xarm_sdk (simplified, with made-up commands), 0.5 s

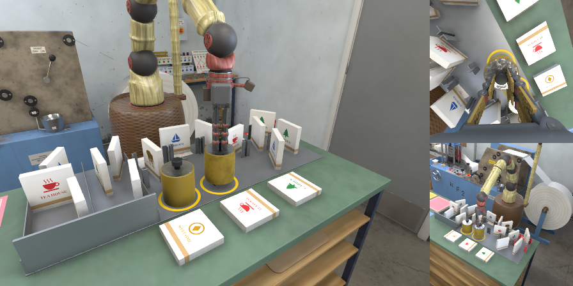R 641 28 153, 0 0 -100, 88 -47 0, 28. Base. Camera 1180 -327 456, -76 48 -43, 53 85 1
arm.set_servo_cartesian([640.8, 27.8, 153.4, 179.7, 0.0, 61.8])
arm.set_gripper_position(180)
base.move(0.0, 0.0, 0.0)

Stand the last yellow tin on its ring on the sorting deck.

arm.set_servo_cartesian([640.8, 28.0, 129.3, 179.8, 0.0, 61.8])
arm.set_gripper_position(419)
